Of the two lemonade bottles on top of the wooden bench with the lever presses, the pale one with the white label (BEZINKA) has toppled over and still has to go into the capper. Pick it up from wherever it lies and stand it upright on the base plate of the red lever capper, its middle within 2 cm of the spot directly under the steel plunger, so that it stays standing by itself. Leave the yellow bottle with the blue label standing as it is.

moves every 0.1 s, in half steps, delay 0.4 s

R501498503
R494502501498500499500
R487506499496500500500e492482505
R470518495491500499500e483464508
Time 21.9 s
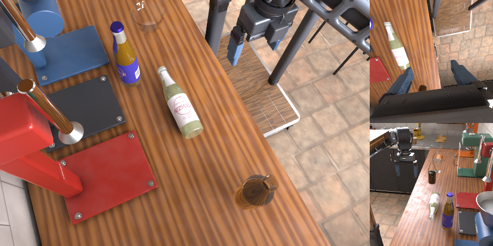C567 R543628344501600500590499543094e617592301

R453530489484500499500e463462509
R435542487481498497500
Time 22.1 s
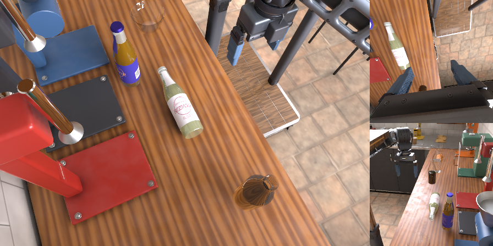C567 R542629344501600500590499543094e616592301

R423548486477498495500
R415550488475498494500
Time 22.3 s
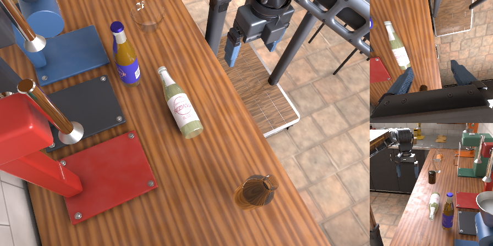C567 R540631343501600497590500543094e615588302

R414548490477498492500
R414548492476498489500
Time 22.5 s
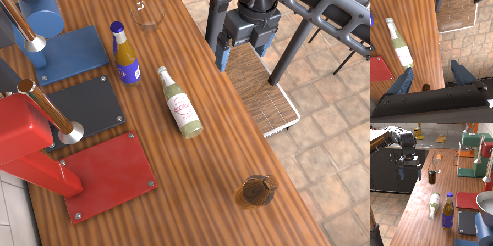C567 R533635341503599490590502543094e608585303

R416548493475500487500
R422548492477500488500
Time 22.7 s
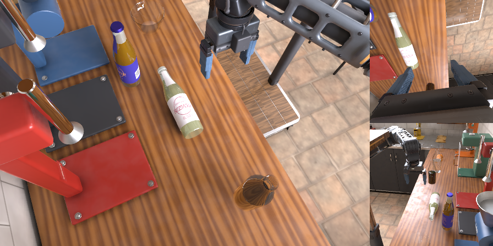C567 R525641340505598482590503544094e597585304

R433546490480498487500
R453536489483498489500
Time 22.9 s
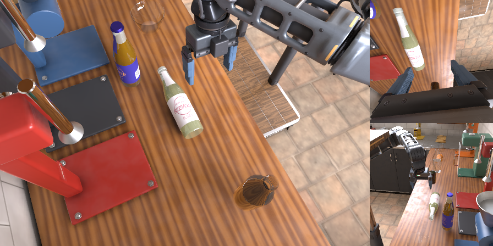C567 R516646338510596474590503544094e586585307

R472524492490500493500
R487512494495502497500
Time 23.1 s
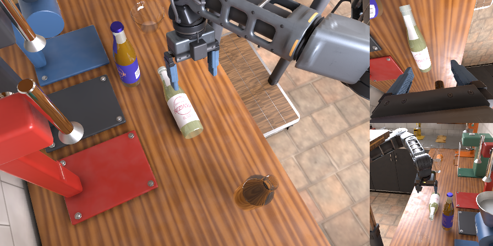C567 R508651337515593466590502544094e574586311

R496504500
hold
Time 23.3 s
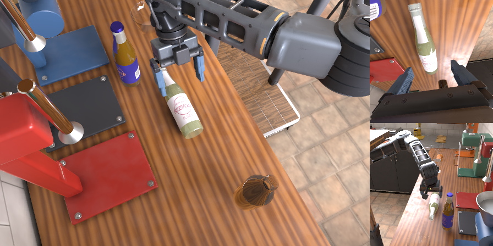C567 R502656336519590461589500545094e567588314

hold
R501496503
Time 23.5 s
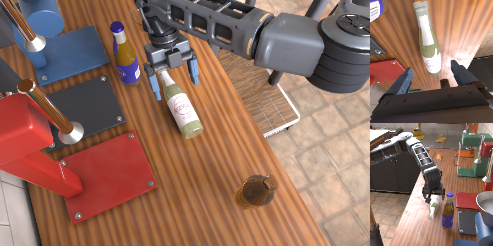C567 R500658335520589459590500544094e564589315

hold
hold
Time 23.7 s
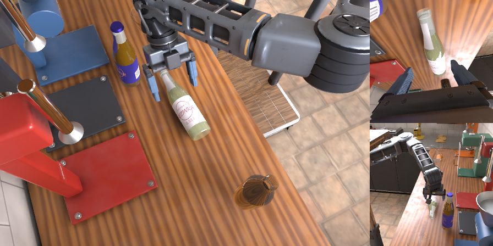C567 R500658335520589459590500544094e564589315

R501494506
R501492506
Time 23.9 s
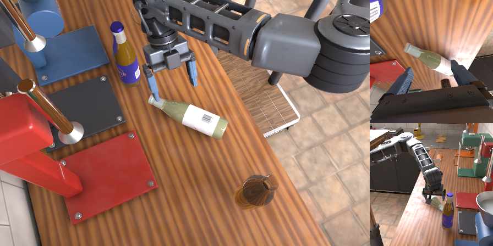C567 R500658335520589459590500544094e564589315

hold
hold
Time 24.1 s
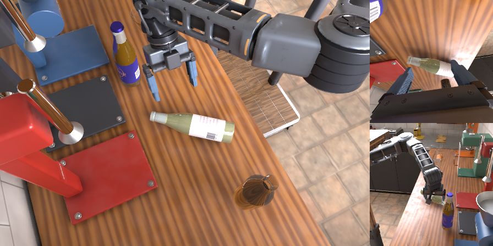C567 R500658335520589459590500544094e564589315

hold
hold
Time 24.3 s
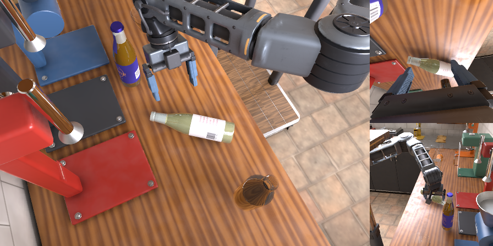C567 R500657335520589459590500544094e564589316

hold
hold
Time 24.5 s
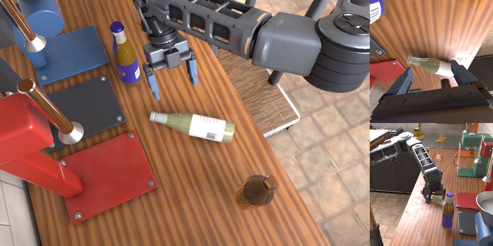C567 R500657335520589459590500544094e564589316

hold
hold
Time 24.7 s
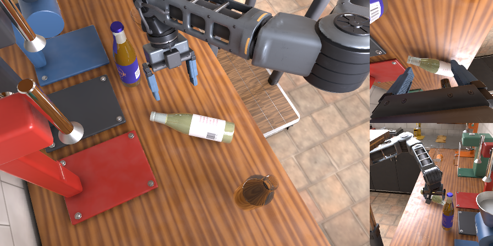C567 R500657335520589459590500544094e564589316

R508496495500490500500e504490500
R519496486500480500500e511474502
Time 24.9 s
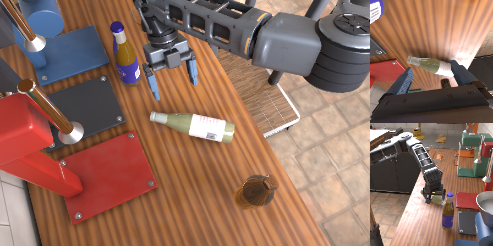C567 R500657335520589459590500544094e564589316

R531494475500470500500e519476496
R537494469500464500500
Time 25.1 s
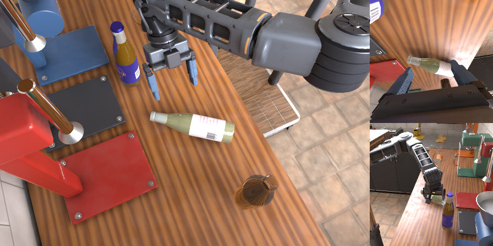C567 R500657335520589459590500544094e564589316

R538494463500462500500
R537498462500460500500
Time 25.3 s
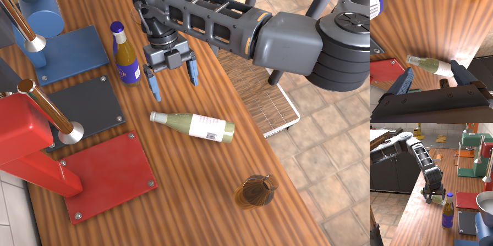C567 R502657333523589460587500550094e565586316

R534502462500460500500
R529506466500460500500
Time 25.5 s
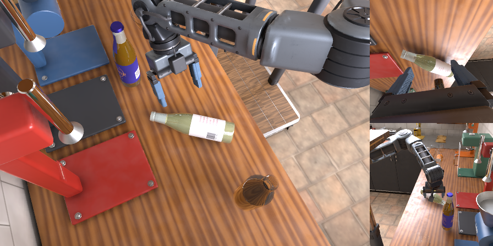C567 R506657330528589463579500561094e568585314

R524514470499460497500
R520524477499460497500
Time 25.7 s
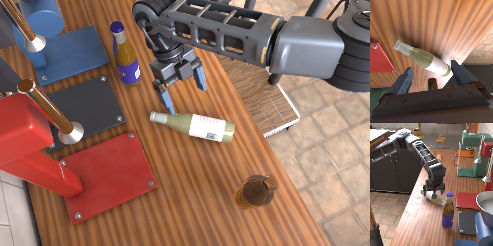C567 R509657326533589468570500571094e571585313

R518534483500460500500
R518538490499462502500
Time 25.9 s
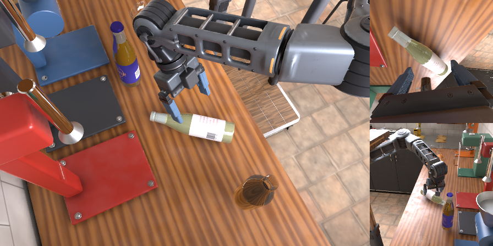C567 R513658322537589473559500581094e574586311

R517538496500468500500
R516538501500474500500
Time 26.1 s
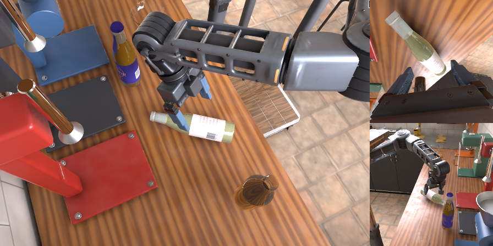C567 R515661319542588478547500588094e574588310

R516534501500486500500
R517532499500494500460
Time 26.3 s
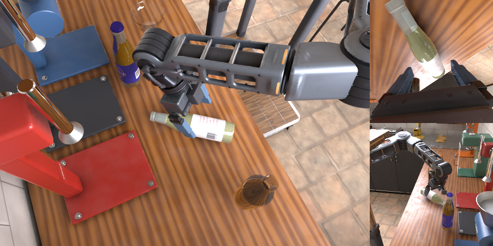C567 R517665318544589484534500594094e576591309

R513524499500500500460
R510516499500500500460
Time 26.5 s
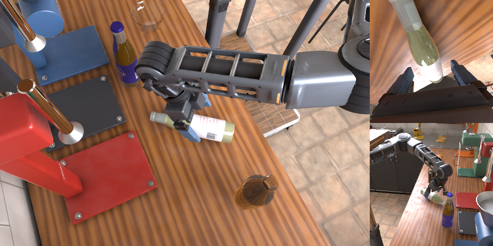C567 R518669317545589489524500597094e576594308

R506506502
R503500502500500500460
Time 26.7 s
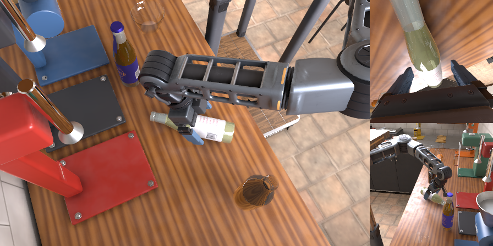C567 R520673317546588490522500598094e577596307

R501498503500500500460
R501496503500500500460
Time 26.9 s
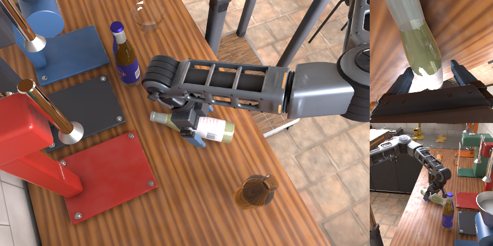C567 R521675317546588490522500598085e578597307

R501496503499500502460
R501496503499500502490
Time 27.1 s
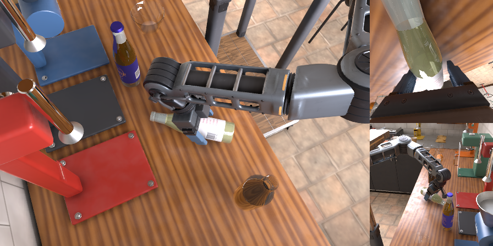C567 R521676317546588490522500598067e578597307

R501496503500500500490
R501496503500500500490
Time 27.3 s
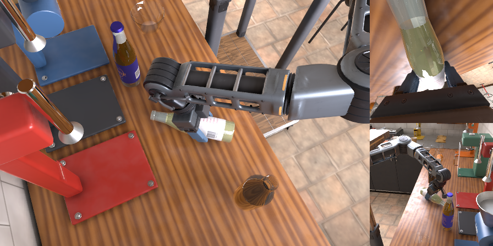C567 R521676317546588490522500598060e578598307

R499488502
R494478501499500502500
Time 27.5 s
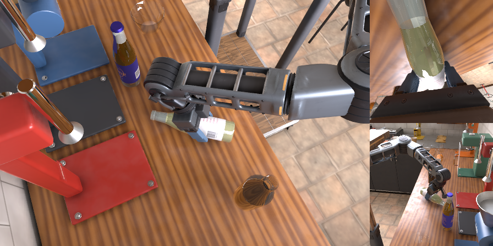C567 R521676317545589490522500598060e579597307

R486462496498498511500
R478450493499494521500
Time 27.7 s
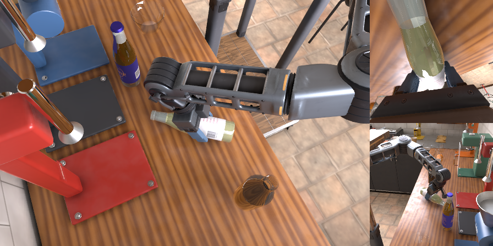C567 R521676317545589490522500598060e579597307

R470442490499492531500
R465446487499490535500
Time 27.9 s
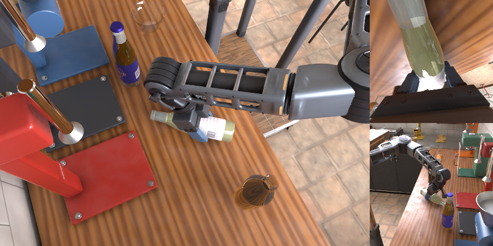C567 R521674316545589490522500598060e579597307

R462454485498490537500
R460462484498490537500
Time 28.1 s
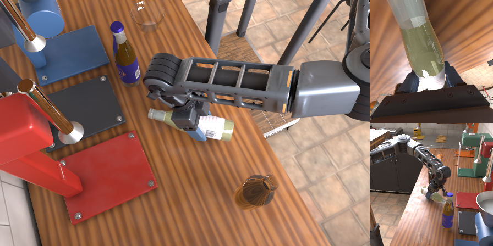C567 R519670316539592490520502598060e581594306

R457466482497490538500
R454468480497488538500
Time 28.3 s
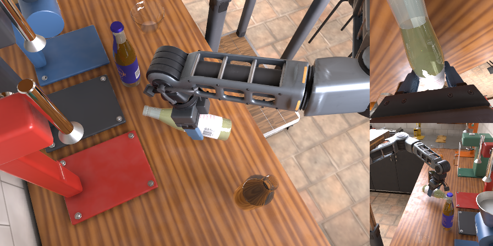C567 R515665314527596491516505599060e585591305

R450470477497488538500
R450474477498490537500
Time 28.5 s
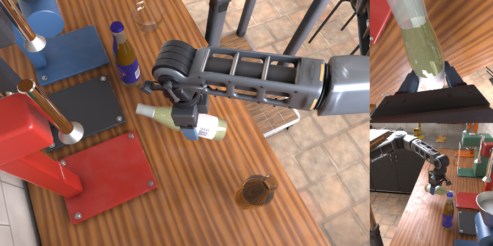C567 R511662312515598491512507599060e589591305

R450478477498490537500
R448478474497490538500
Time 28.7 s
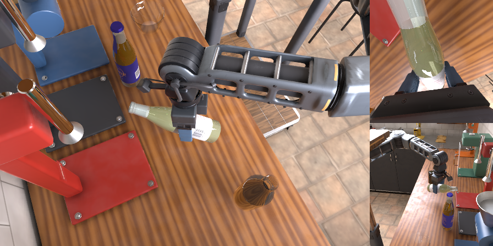C567 R506659310502600490506509599060e593591304

R448480474497490538500
R447482475498490537500
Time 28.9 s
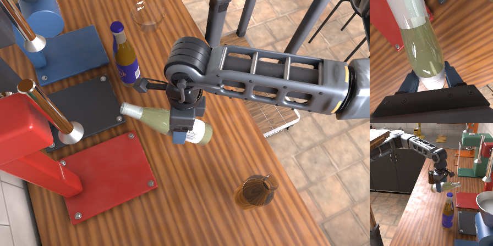C567 R501657307489599490501511599060e595592303

R447486475498490537500
R445488474497490538500
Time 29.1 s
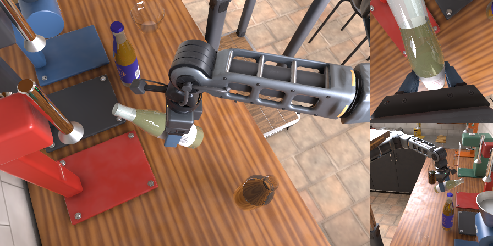C567 R495655304477597488496511599060e597594302

R445490474497488538500
R447490475497488538500
